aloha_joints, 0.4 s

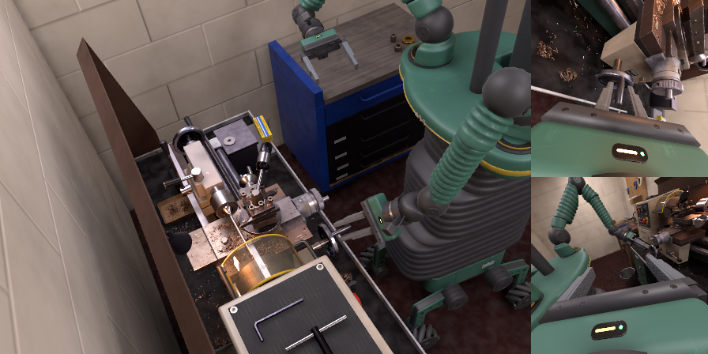R joints 65 38 27 113 41 90 38, 366 -216 1140, 4 98 -19, 99 -6 -8, 110. L joints 37 42 19 129 122 38 55, 543 187 964, 68 -44 -59, 6 -76 64, 28. Torso joints 703. Base. Camera 853 905 2068, -13 -66 -74, -93 34 -14
[0.644, 0.739, 0.334, 2.251, 2.126, 0.659, 0.958, 0.26, 1.141, 0.671, 0.472, 1.974, 0.714, 1.578, 0.670, 1.00, 0.703, 0.000, 0.000, 0.000]

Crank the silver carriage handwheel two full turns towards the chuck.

[0.640, 0.755, 0.333, 2.231, 2.127, 0.653, 0.960, 0.00, 1.139, 0.673, 0.472, 1.971, 0.715, 1.577, 0.672, 1.00, 0.703, 0.000, 0.000, 0.000]
